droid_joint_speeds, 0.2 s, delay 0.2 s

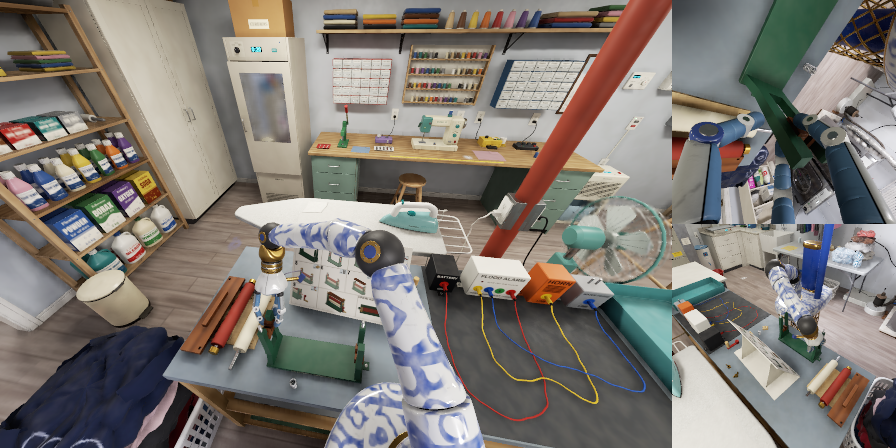R joints -18 60 51 73 -18 81 -118, 336 402 985, -51 -1 -86, -86 -3 51, 35, tips 0 -34 147, 20 10 152, -19 8 152. Torso joints 590. Base. Camera 25 163 1625, 77 11 -63, 14 -99 0

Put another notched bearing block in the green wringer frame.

[-0.02, 0.23, -0.08, -0.03, -0.04, -0.15, -0.07, 0.86, 0.000, 0.000, 0.000, 0.000, 0.000, 0.000, 0.000, 0.000, 0.000, 0.000, 0.000, 0.000, 0.00]
